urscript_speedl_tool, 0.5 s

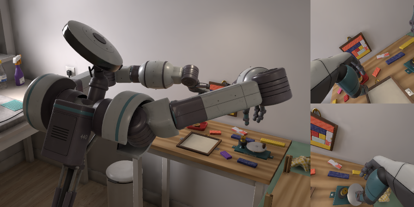R 490 835 1703, 0 100 0, 81 0 58, 50, tips 21 23 153, 34 93 155, 9 93 154. L 254 842 1841, 0 100 0, -53 0 -85, 35, tips 22 -31 154, 33 -86 155, 9 -86 155. Base. Camera 1015, 0 40 92, 100 -1 0

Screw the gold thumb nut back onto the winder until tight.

speedl(in_tool([-0.041, 0.022, -0.001, 0.00, 0.00, 0.00]), a=5) # right
rq_move(148) # right
set_thumb([0.000, 0.000, 0.000]) # right
set_index([0.000, 0.000, 0.000]) # right
set_middle([0.000, 0.000, 0.000]) # right
speedl(in_tool([0.000, 0.000, 0.000, 0.00, 0.00, 0.00]), a=5) # left
rq_move(179) # left
set_thumb([0.000, 0.000, 0.000]) # left
set_index([0.000, 0.000, 0.000]) # left
set_middle([0.000, 0.000, 0.000]) # left
set_base([0.000, 0.000, 0.000])
